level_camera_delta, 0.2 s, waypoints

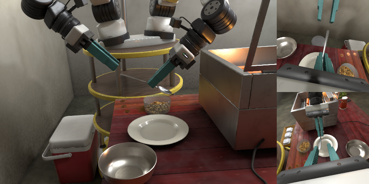R -82 151 650, 71 70 2, 5 -2 -100, 32. L 32 218 660, -71 70 6, 8 0 100, 5. Camera 392, -2 35 94, 100 6 0

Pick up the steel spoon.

R502501498502505499500 L497498492500491501495
